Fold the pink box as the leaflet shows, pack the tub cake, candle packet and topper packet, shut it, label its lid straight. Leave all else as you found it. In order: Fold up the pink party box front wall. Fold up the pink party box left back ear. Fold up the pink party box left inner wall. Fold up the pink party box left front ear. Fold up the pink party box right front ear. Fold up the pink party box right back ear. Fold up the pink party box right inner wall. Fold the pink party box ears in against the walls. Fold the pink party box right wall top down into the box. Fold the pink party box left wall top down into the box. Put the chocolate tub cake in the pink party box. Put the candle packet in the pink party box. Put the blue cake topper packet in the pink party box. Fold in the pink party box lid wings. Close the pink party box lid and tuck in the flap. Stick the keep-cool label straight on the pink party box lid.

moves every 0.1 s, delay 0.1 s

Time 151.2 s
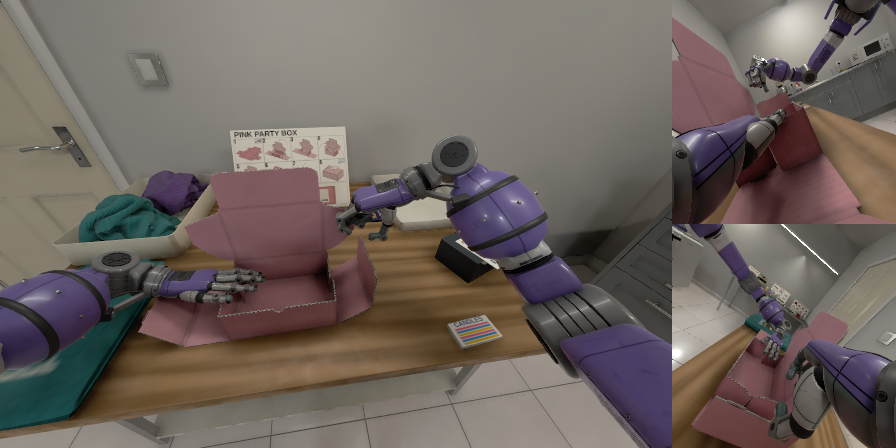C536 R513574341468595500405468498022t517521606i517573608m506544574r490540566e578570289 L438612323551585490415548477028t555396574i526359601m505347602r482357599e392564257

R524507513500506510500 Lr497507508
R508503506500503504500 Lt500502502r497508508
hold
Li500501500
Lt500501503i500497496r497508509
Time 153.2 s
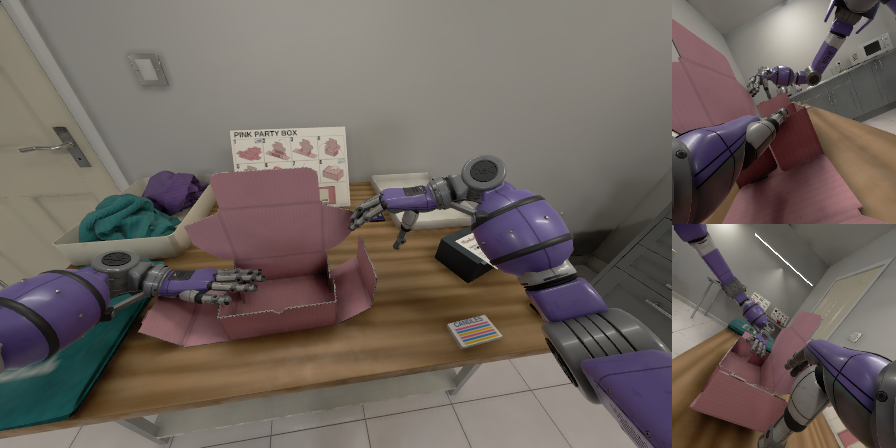C536 R521576345456590503410456506096t516489623i520603625m504603625r488599623e583575284 L438612323551585491415548477029t559397573i526360601m505347602r482354596e392564257

Rr500508498
Lt497501503r497509510
Lt497500503
Lt497500502r497509510
R499504501500499501500 Lt496500502r497510510
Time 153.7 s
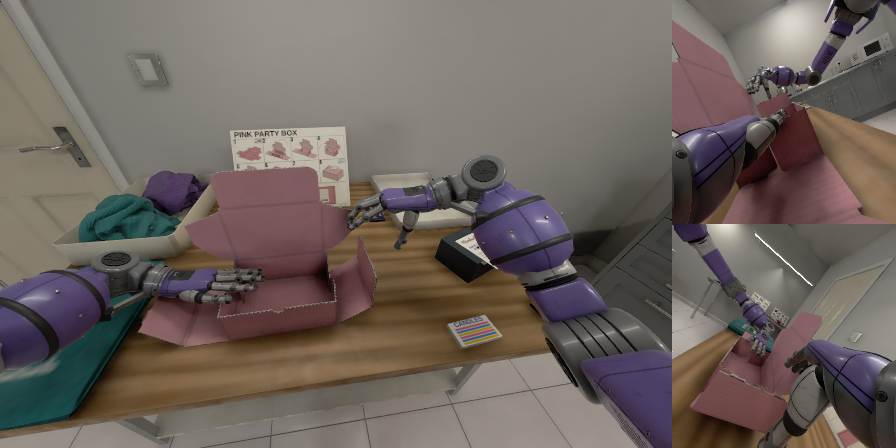C536 R521576345456590503410456505096t516488623i521606624m504606625r488607621e583575284 L438612323551585491415548477029t556397575i526360601m505347602r482353595e392564257

R499515497500498508500 L499516498497500504500t495500502
R497527493500496514500 L499516499498500504500t498501502r497510510
R494531494500495516500 L500515498498500503500t500501502r497510509
R489530497500494517500
R485528499499493515500 L500515498497500503500r498509508
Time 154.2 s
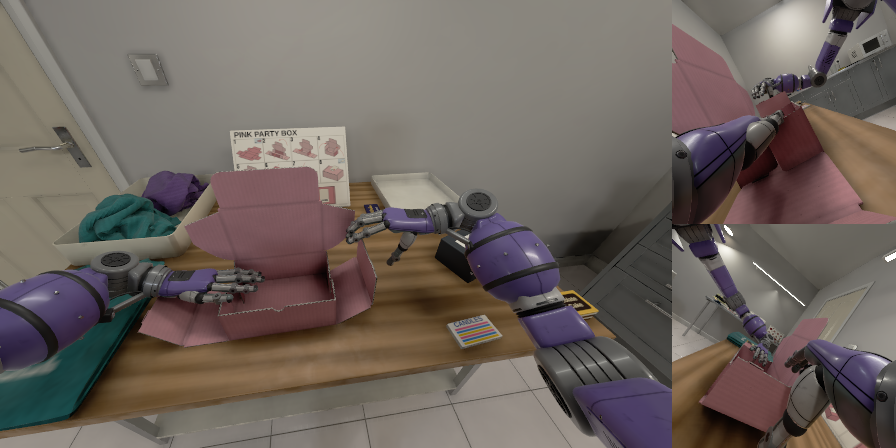C536 R517587342436577499423436499096t516488623i521606624m504606625r488607621e579585278 L438612324551586493415548479027t551395574i526360601m505347602r482359601e392564256

R481527500499492512500 Lt499501502
R477520499499492508500
R474511498499492506500 Lr498505506
R477495498499495506500 Lt500502503r498505505
R479484498499498505500 Lr498505506
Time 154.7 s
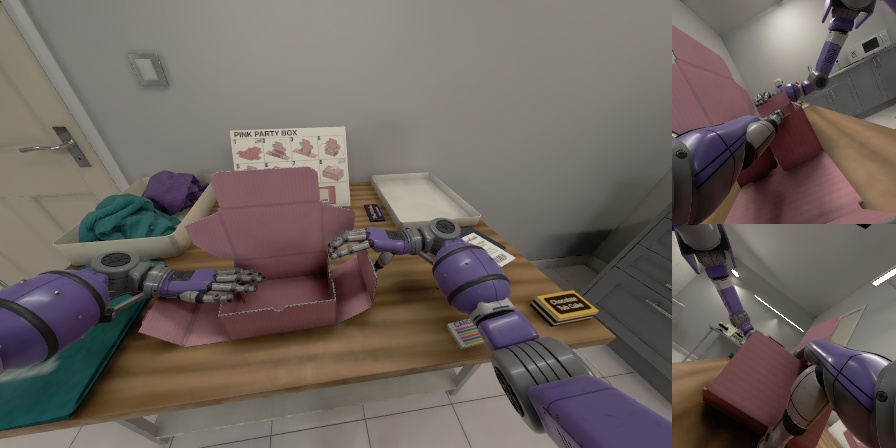C536 R506595340425565489436424490096t516488623i521606624m504606625r488607621e568587280 L438612324550586493415548479027t551395574i526360601m505347602r482358600e392564256

R476481497 Lr498506506
R472484497500500498500 Lr498505506
R473490497t499500500 Lt501502503r497505505
R478495498 Lr497504505
R487499499 Lr497504505
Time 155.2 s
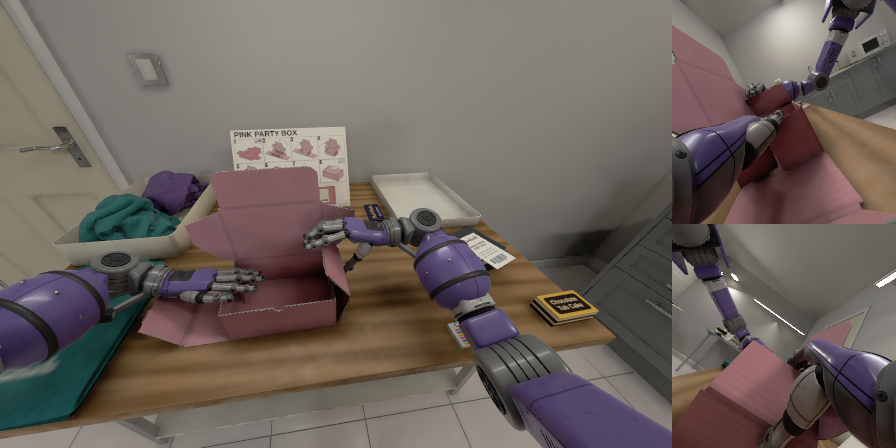C536 R493586338424564488436423490096t515487622i521606624m504606625r488607621e563588282 L438612324551586493415548479027t551395574i526360601m505347602r482356598e392564256

hold
Rt500502500
Rt500503500
Rt500504501 L499515497r498508509
Rt500505501 Lr498509509
Rt500507502 Lr498509509
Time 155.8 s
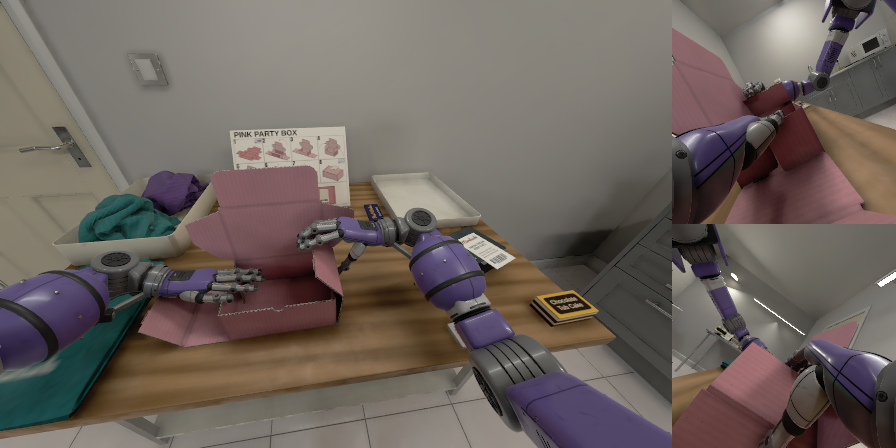C536 R491586338424564488436423490096t515487622i521606624m504606625r488607621e561588281 L438612324550586493415548479027t552395574i526359601m505347602r482355597e392564256

Rt500509503i500497501m500498500r500498500
R500502501500500500500t500508503i500489502m500492501r500493500 Li500501500r497505506
R500503502t500507502i500484501m500487500r500488500 Li501497496
R500504502500500499500t500505501m500488500r500488500
R500504501t500503501i500503500m500488500r500488500 Lt500502503
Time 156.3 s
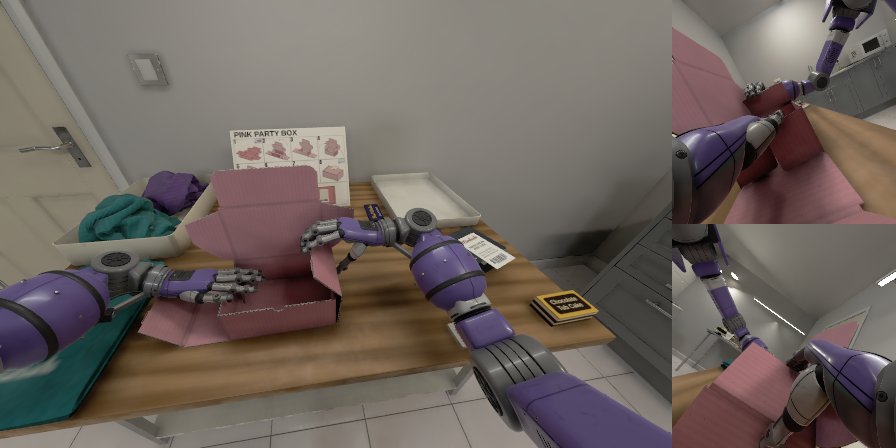C536 R492586338425565488436424490089t515490623i521594625m504596625r488597621e561588282 L438612324550586493415548479027t552395574i526360602m505347602r482354597e392564257

R500505501500500499500m500488500r500501500
R501506502500500499500m500488500 Li500501500
R501506502500500499500t500516503i500493501m500499500r500497500 Lt502502503i500497496
R500506502t501536503i500481501m500496499r500495501 Lt501502503r498508508
R500506502499500499500t502553499i499473500m500490498r500493501
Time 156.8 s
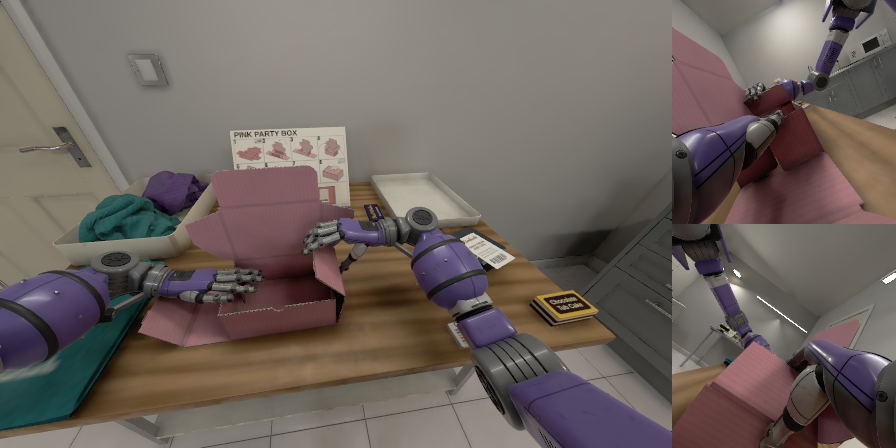C536 R492587338427567489434426489085t515491624i521595626m504587625r488594621e562588282 L438612324550586493415548479027t552395574i526360602m505347602r482355597e392564257

Rt502555497i499474500m500487498r500492501 Lt500502503
R498507501500500500500t502554495i499476499m500487498 Li500501500r498506507
R497507501500500500500t503554495m500489499 Li500497496r498505506
R497508501499500499500r500494500 Lr498506506
R497508501499500499500i500480500r501494500
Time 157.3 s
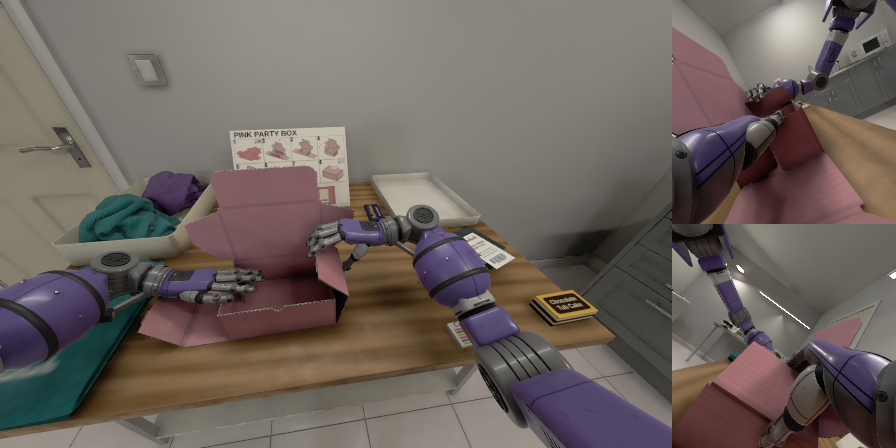C536 R494588339430571490430429488076t515495625i520588626m505582624r487591622e563587282 L438612324550586493415548479027t551395574i526360602m505347602r482355597e392564257

R496508501499500499500 Lr498506506
R496508501499500499500m499492499r501493500 Lr498506506
R496508501499500499500 Li500501500
R495508501499500499500 Li501498497r498505506
R495508501500500499500 Lr498505506
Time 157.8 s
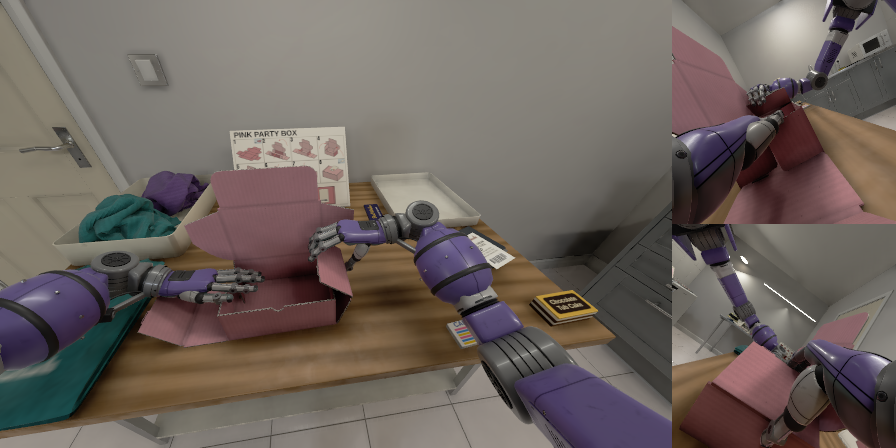C536 R494590339436576490425435488073t515497625i521588626m505582624r488590622e564586283 L438612324550586492415548478027t551395574i526361602m505347602r482357599e392564257

R495509501500500499500 Lr498505505
R495509501499500499500 Lr498505506
R495509501499500497500i500480499r500493500 Lt501501502i500497496
R492510500500500493500 Li500497496
R489511500501500488500 Lt500501502r498505506
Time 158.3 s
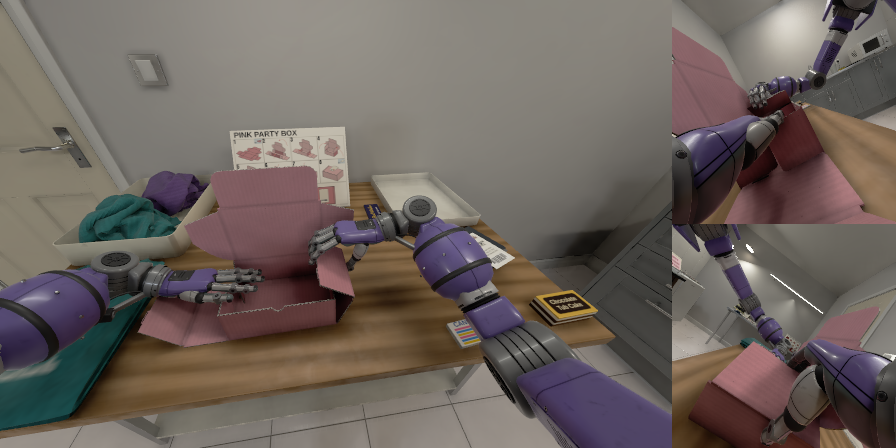C536 R494592339446584492417446486070t515499625i521587626m505581624r488589622e565584285 L438612324550586493415548479027t552395574i527360601m505347602r482353595e392564257

R488517499502500485500 Lt499501502
R488525499502500485500t503548494r500492500
R490525500500501490500i499479499r500493500 Lr498507508
R492517500
R495509501499500502500 Lr499507508
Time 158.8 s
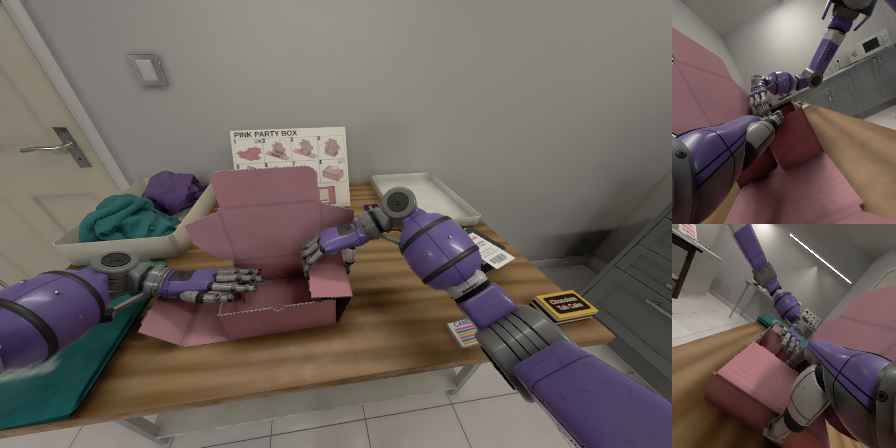C536 R492598338468595495407468485065t515504625i521588625m505581624r487589622e564581288 L438612324550586493415548479027t551395574i527360601m505347602r482353595e392564257

R496507501t503543495m500491499 Lr499508508
Lr499508508
R497513502500501499500 Lr499508508
R498521502501501494500
R499522503501501492500t502541495i500477499m499493499r501492500 Lr499505506
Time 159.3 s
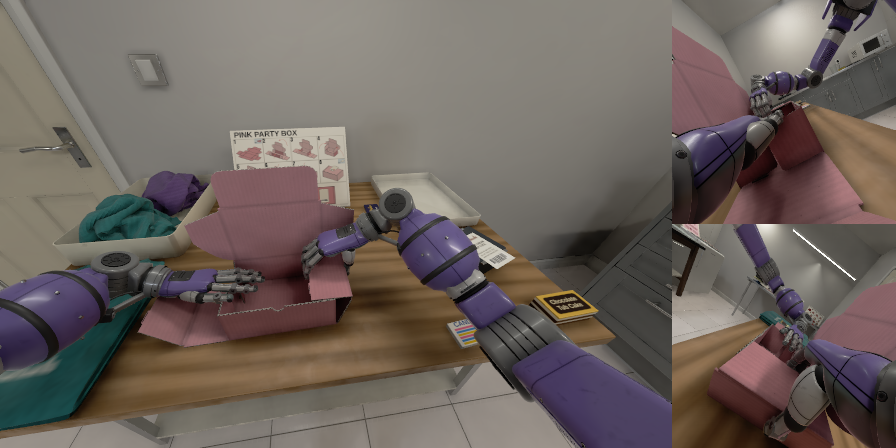C536 R493601339473596497405473484060t516508625i520588625m506579624r487589622e564581288 L438613324550586493415548478027t551395574i527360601m505347602r482357599e392564257

R500522503501501490500t502539494i500478499r501493500
R500524503500501489500
R500523503500502488500
R500521503500502490500
Re501499501
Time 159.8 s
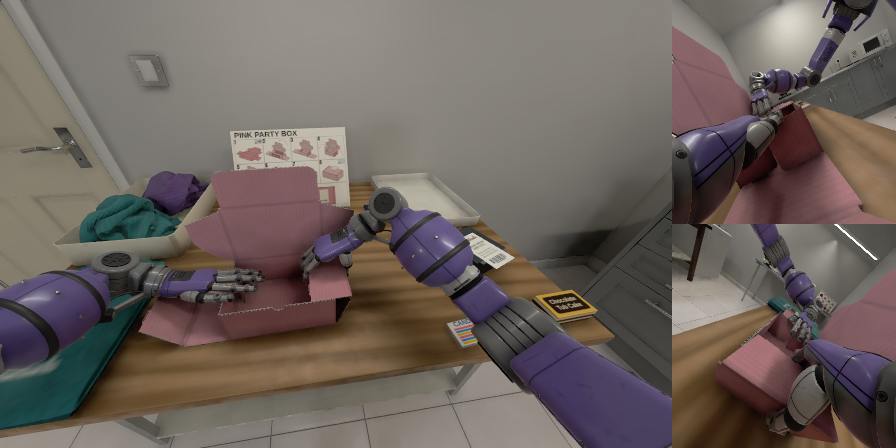C536 R493603339485599500403485483056t516514624i521593624m506578624r488591621e563579290 L438613324550586493415548478027t550395574i527359601m505347602r482355597e392564257

R501519503 Lt500502503
hold
R502519503
Li500501500
R503519503 Li500497496
Lr499506507
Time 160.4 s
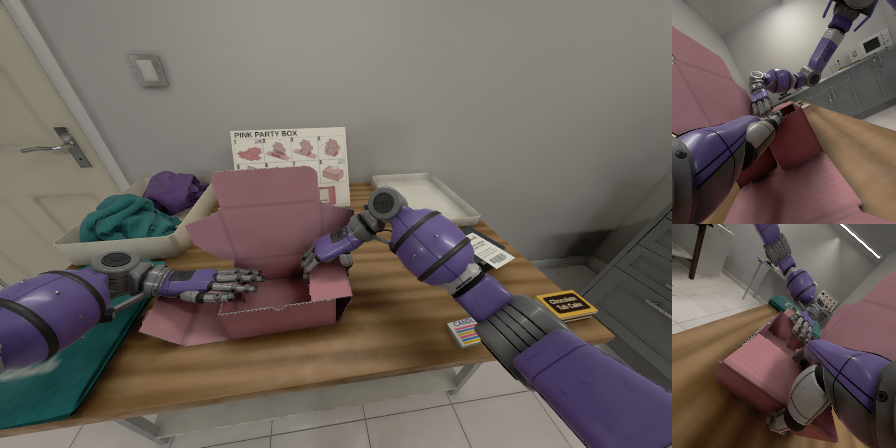C536 R494603339485599500403486483056t516515624i521593624m506578624r488591621e564578290 L438612324550586493415548478026t550395574i526361603m505347602r482355598e392564257

hold
R504518504
Li500501500r499507507
R505519504m498495499r500492501 Li500497496
Lr499507507
Lt500501503
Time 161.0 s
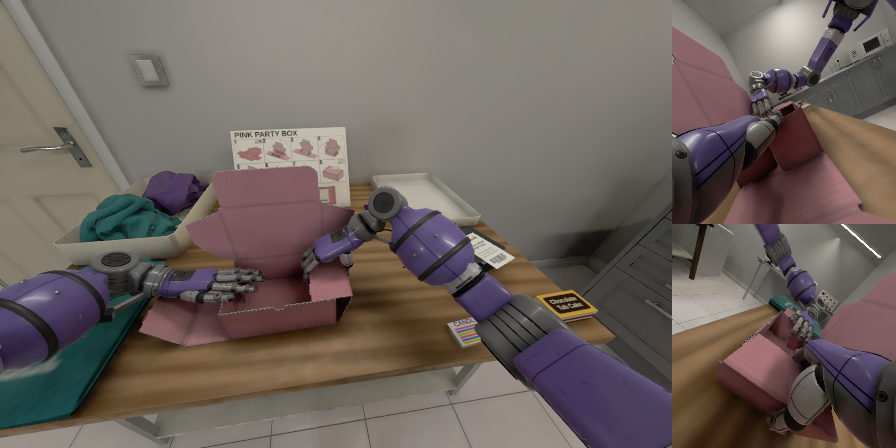C536 R494603339486599500403486483056t516515624i521593624m506579624r488591621e564578291 L438612324550586493415548478026t550395574i526361602m505347602r482356598e392564257

Li501497496r499506507
hold
Lt500502502i500501500r499505506
Li500497496
Lt499501502
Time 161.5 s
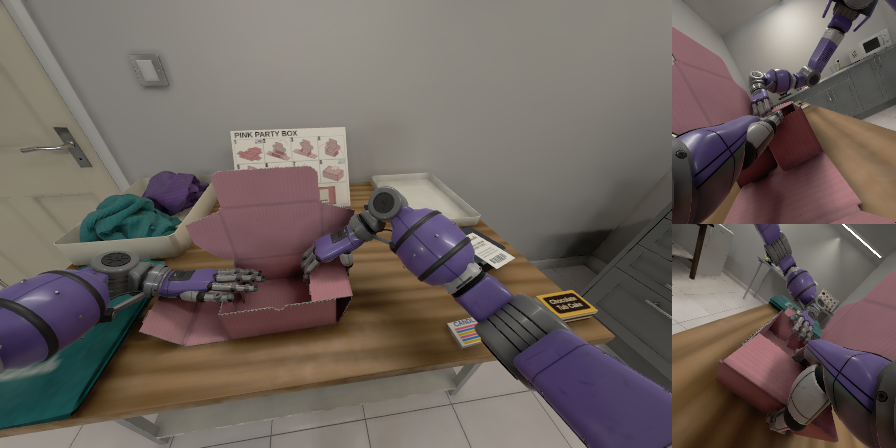C536 R494603340486599500403486483056t516516624i520594624m506579624r488592621e564578291 L438612324550586493415548478026t550395574i526361602m505347602r482355597e392564257

Lt499501502r499506507
Lt498500502
hold
Li500501500r499508508
Lt499501502i501497496
Lt500501502
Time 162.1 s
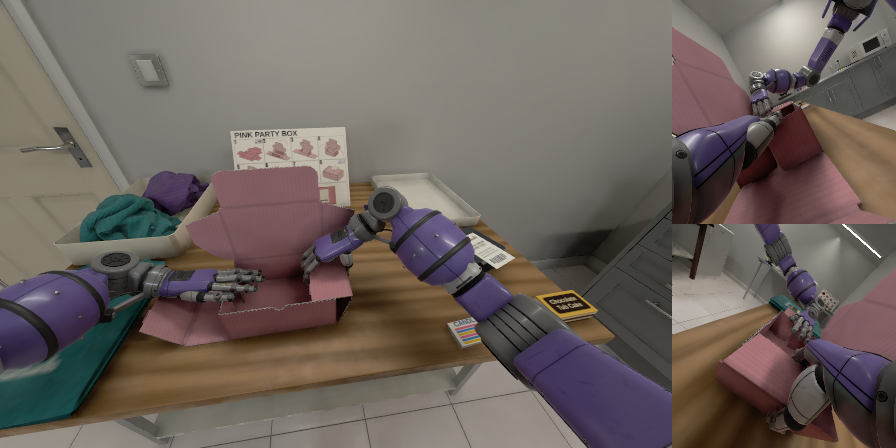C536 R494603340486599500403486483056t516516624i520594624m506579624r488592621e564578291 L438612324550586493415548478026t550394574i526361602m505347602r482356598e392564257

Lr499506507
R504518504498502496500 Li500497496r499505506
R504516503498502497500 Lt500502503
R503515503 Lt501503503i500501500
R502515503498502498500 Li500497496
R501513503 Lt499502503
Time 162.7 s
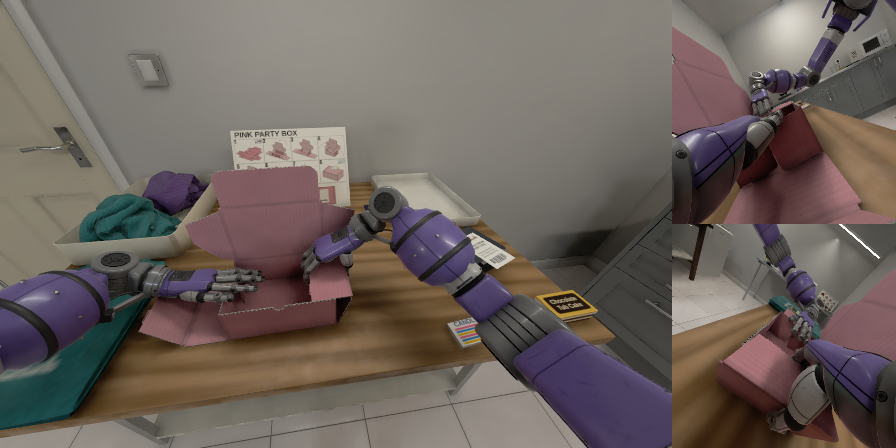C536 R494603339485599499403485483056t516515624i520594624m506579624r488592621e564578290 L438612324550586493415548479026t551395574i526360601m505347602r482355597e392564257

R500512503498502498500 Lt499501503
R500513503 Lr499506507
R500515503499501497500 Lt498501503i500501500
R499517503500501495500 Li501497497
R499519503499502495500 Lr499506507
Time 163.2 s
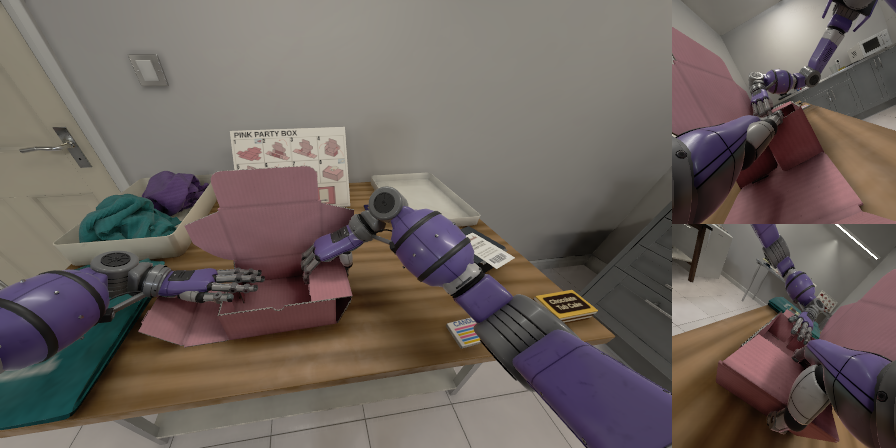C536 R494603339485599499403485483056t516515624i520593624m506579624r488592621e564578290 L438612324550586493415548479027t550395575i526360601m505347602r482354597e392564257

Lr500507508
R499519503 Li500500499
Lt499500502i500500499
R499519502499502495500 Li499500500r499508508
Lt500501501i500497496
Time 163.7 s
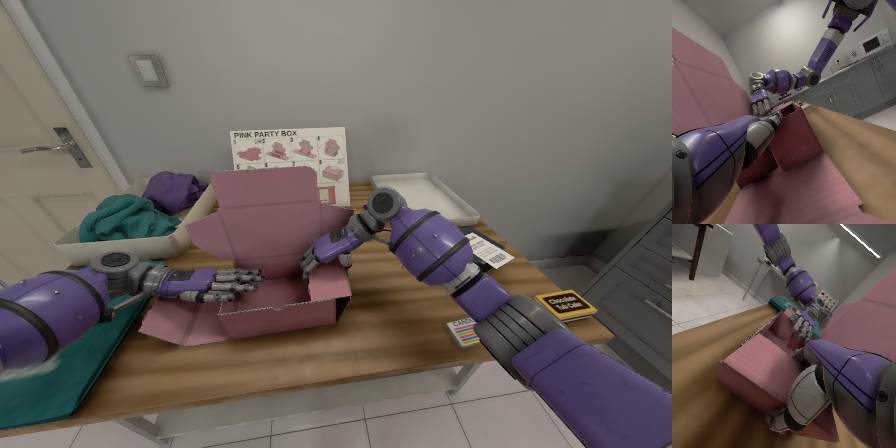C536 R493603340485599499403485483055t516515624i521593624m505578624r488591621e564578291 L438612324550586493415548478027t550395575i527360601m505347602r482354596e392564257

Lt498501502
Lt499501502r500506506
R499518503 Lt501502503i500501500
R500518503 Lt502502503i500497496r500506506
Lt503503503
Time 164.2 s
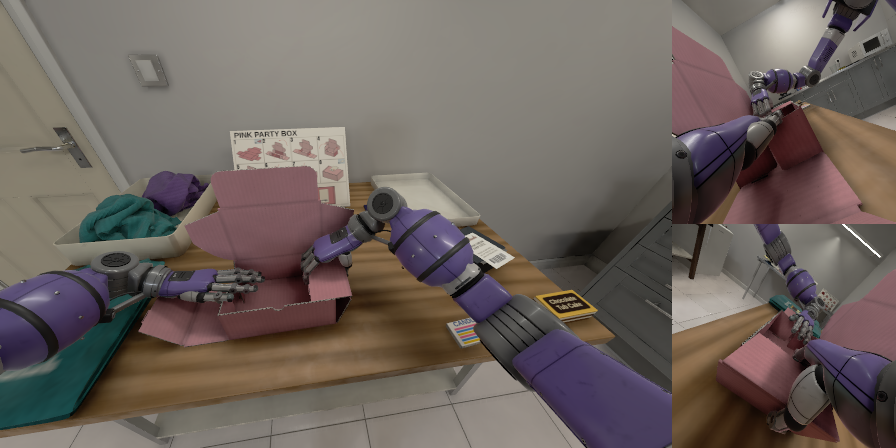C536 R493603339486599500402486483055t516515624i521593624m505578624r488592621e564578291 L438612324550586493415548478026t551394574i526360602m505347602r483357599e392564257

R501517503
Lt502503503
R502517503 Lt503503503i501497496
Lt501502503i500501500r499504505
R503516503 Li501497496r498504505
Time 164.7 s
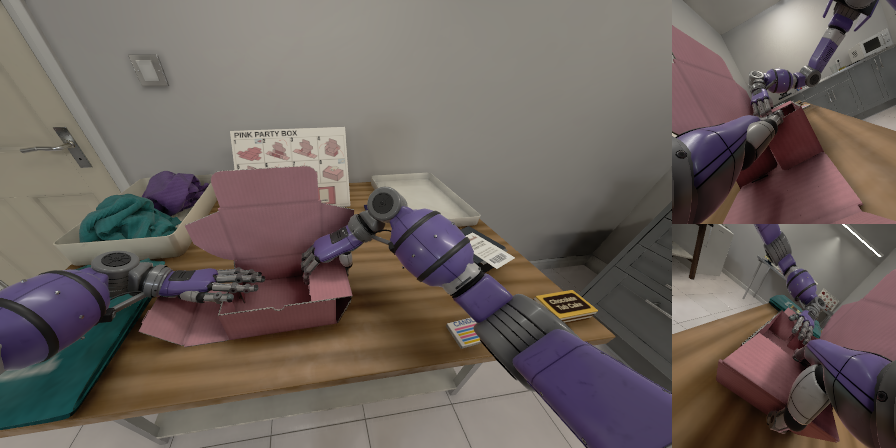C536 R494603339486599500402486483055t516515624i521593624m505578624r488592621e564578290 L438612324550586492415548478027t552395574i526359600m505347602r483358600e392564257

hold
R504516504 Lr498504505
Lt501503503r498504505
R505516504
Lt501502503i500501500
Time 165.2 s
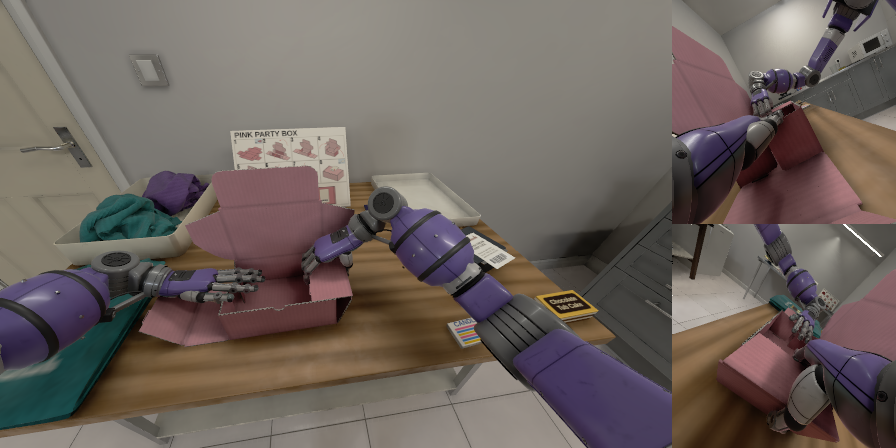C536 R494603339486599500402486483055t516516624i521593624m505578624r488592621e564578290 L438612324550586493415548478027t551395574i527359600m505347602r483354596e392564257

Lt501502503i500497496
hold
Lt499501503r498507508
Lt499501503
Li500501500
R505515504t501528496i500476501r500493500 Lt499502503i500497497r498507508
